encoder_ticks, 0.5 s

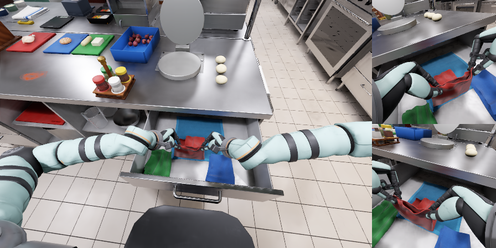R joints 76 54 -95 128 32 -60 151, 403 -27 822, -11 59 -80, 99 -1 -14, 0, tips 12 32 106, 14 43 105, 5 38 53. L joints 42 53 -57 129 49 -73 114, 404 68 817, -12 -51 -85, -99 1 13, 0, tips 13 -31 105, 14 -43 105, 6 -38 53. Torso joints 215. Base. Head 6 46. Camera 155 8 1326, 57 7 -82, 10 -100 -2
2914,2659,965,3504,2416,1369,3767,0,12,32,106,14,43,105,5,38,53,2526,2649,1402,3516,2607,1218,3340,0,13,-31,105,14,-43,105,6,-38,53,215,0,0,2048,2112,2569

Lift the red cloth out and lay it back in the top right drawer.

2885,2644,955,3500,2418,1370,3772,0,14,47,101,16,31,101,5,38,53,2499,2644,1386,3513,2608,1222,3342,0,14,-43,101,16,-31,101,6,-38,53,215,0,0,2048,2113,2569
